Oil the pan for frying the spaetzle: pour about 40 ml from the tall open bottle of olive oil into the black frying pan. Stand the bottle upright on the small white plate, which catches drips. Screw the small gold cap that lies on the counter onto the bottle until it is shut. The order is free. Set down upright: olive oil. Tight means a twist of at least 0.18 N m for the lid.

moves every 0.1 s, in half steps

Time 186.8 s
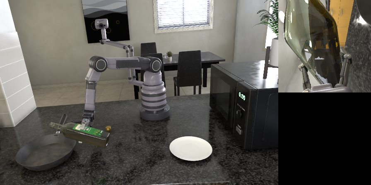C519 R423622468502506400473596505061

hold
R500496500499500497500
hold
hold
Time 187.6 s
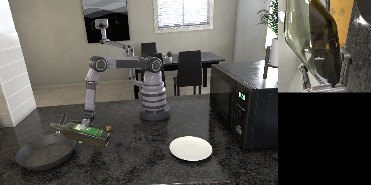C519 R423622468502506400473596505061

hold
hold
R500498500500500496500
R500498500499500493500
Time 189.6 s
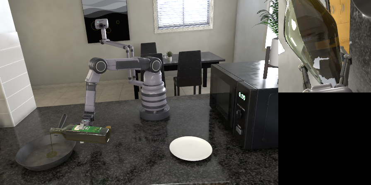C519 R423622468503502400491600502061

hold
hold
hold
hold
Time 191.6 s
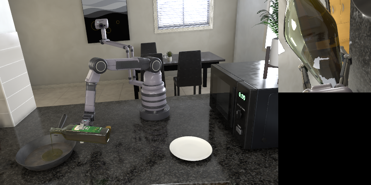C519 R423622468503502400491600502061

hold
hold
hold
hold
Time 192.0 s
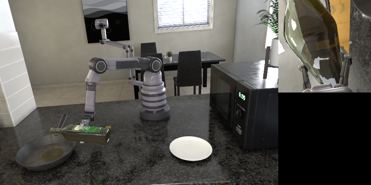C519 R423622468503502400491600502061

hold
R500498500500500500500
R500498500502500510500
R500498500503500521500
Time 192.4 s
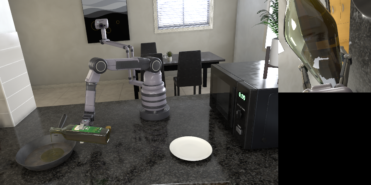C519 R423622468502502400488599502061

R500496500504500524500
R500498500506500521500
R500498500504500511500
hold
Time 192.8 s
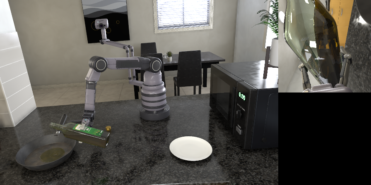C519 R423622468502506400473596505061

hold
hold
hold
hold
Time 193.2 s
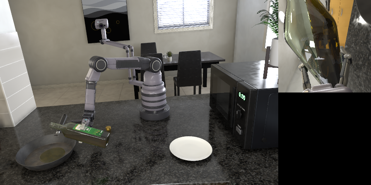C519 R423622468502506400473596505061

hold
hold
hold
hold
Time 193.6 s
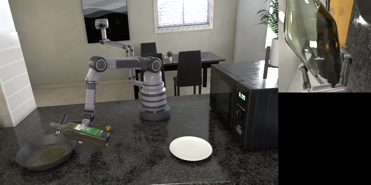C519 R423622468502506400473596505061

hold
hold
hold
hold
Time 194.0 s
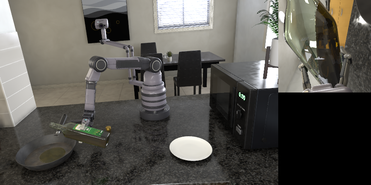C519 R423622468502506400473596505061

hold
hold
hold
hold
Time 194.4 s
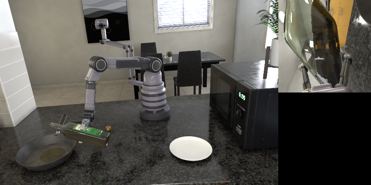C519 R423622468502506400473596505061

R512496497499496506500
R527494495497492514500
R540490495497490521500
R549488495497488525500
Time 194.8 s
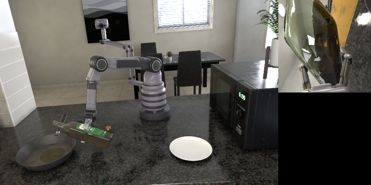C519 R427622468505505400466594503061

R553490492497486530500
R554490491496486531500
R555488491496484531500
R555488491496484531500
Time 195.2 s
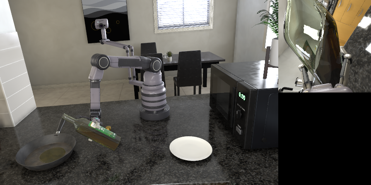C519 R440619466516505401442581495061

R554490491496486531500
R554490491496486531500
R554490493496484531500
R556490494496484531500
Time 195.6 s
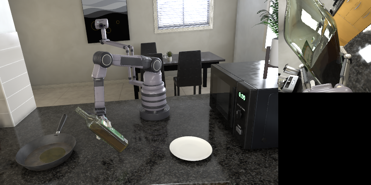C519 R452618464525507403425564485061

R558492495494484530500
R560492496494484530500
R563492498494484530500
R568492498494484530500
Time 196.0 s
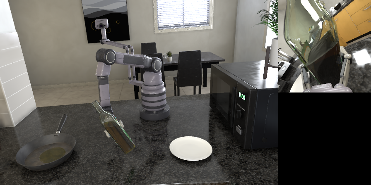C519 R465616463534511407414543473061

R572492499494482530500
R576492499492480530500
R585492499492480530500
R595490497493478528500
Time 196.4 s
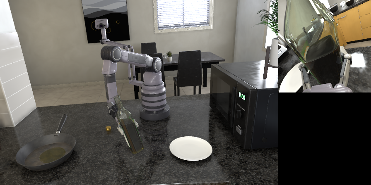C519 R482615462544515411411520459061

R601490498495478524500
R604490497496478518500
R606486498496478513500
R603486499497478510500
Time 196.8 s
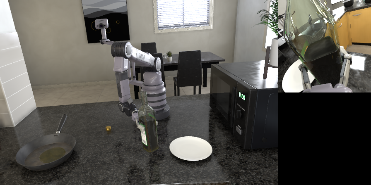C519 R505613461556519419417505444061

R605486500496480507500
R606488501497480505500
R605490504498480504500
R603494508499480502500
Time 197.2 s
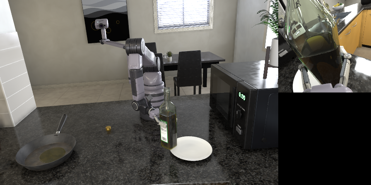C519 R525611461565521427425500434061

R598500510500482500500
R588508512500484500500
R562516510500490500500
R532520507501496498500
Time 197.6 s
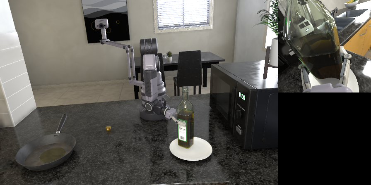C519 R546613463574521436434500424061

R512514503501498498500
hold
hold
R498498499499500502500
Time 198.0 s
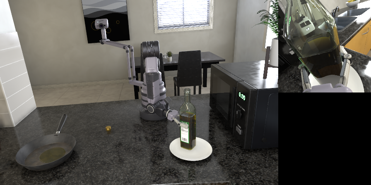C519 R548615464575520437435501424061

hold
hold
R499498502
R499502502
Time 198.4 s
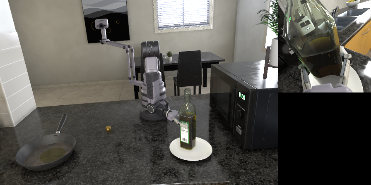C519 R548615464575520437435500424061

R500508500
R500510500
R500508500
R500508500
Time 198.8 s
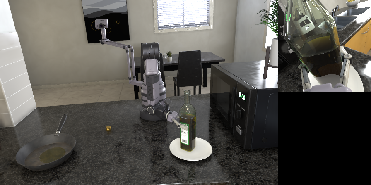C519 R548617464575520437435500424061

R500508500
R500510500
R500510500
R500508500
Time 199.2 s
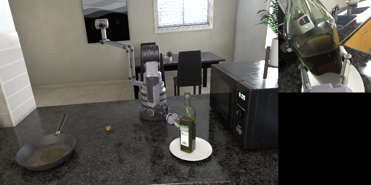C519 R548620464575520437435500424061

R500508500
R500510500
R499510502
R499498502
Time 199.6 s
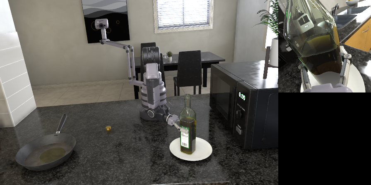C519 R548621464575520437435500424061

hold
hold
hold
hold
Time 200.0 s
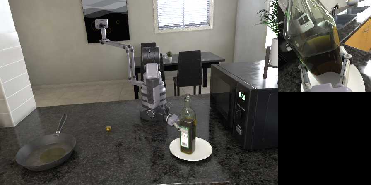C519 R548621464575520437435500424061

hold
R500500500500500500531
hold
hold
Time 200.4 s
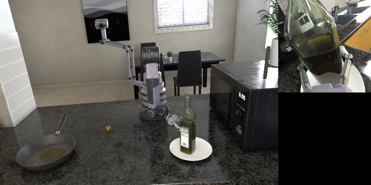C519 R548621464575520437435500424067

hold
hold
hold
hold
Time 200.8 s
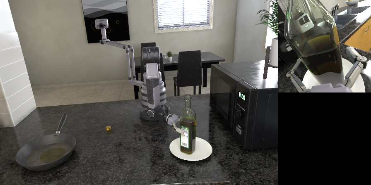C519 R548621464575520437435500424092

hold
hold
hold
R496498503
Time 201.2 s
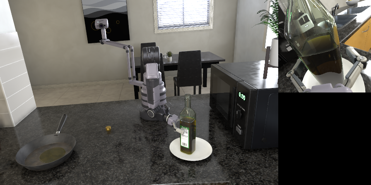C519 R548621464575520437435500424092

R482496514
R464494527499498502500
R441492547498492508500
R424492565495484515500
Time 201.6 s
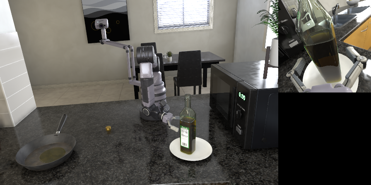C519 R540620470576522438437498422092

R413502578489472528500
R410512583483460539500
R415520583481452544500
R417522580479450543500
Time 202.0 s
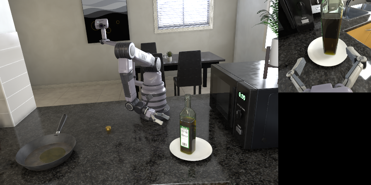C519 R524621485582534453458479412092

R416524577478450545500
R414526572478448545500
R412524566481448544500
R408522560481448544500
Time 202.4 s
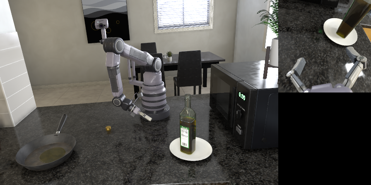C519 R504627503579557479509456411092

R407518555482446542500
R407516548483446543500
R407514546487446545500
R403512544488446543500
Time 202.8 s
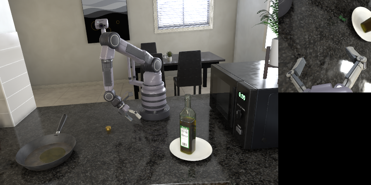C519 R487630514565576497550454426092

R402512546488446543500
R404514547488446543500
R404514547486444542500
R407514544484444541500
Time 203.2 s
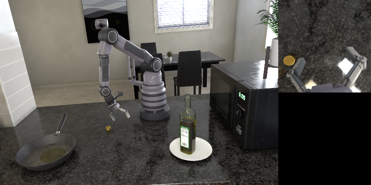C519 R466633524537592509586470458092

R410516538481448540500
R420516532480454537500
R439512526483466530500
R459506516488480521500
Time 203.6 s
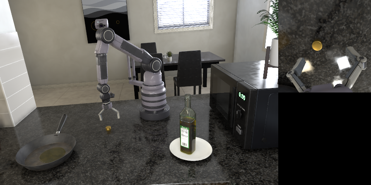C519 R447636533505600502600495497092

R479504507494490513500
hold
hold
R500502500500500500462
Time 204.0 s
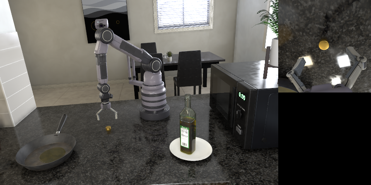C519 R444637534500600500600500502092

R500514500
R498530499
R498544499
R500552500
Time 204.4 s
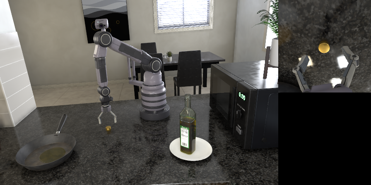C519 R444641534500600500600500502078

R499546502
R497534501
R500516500
hold
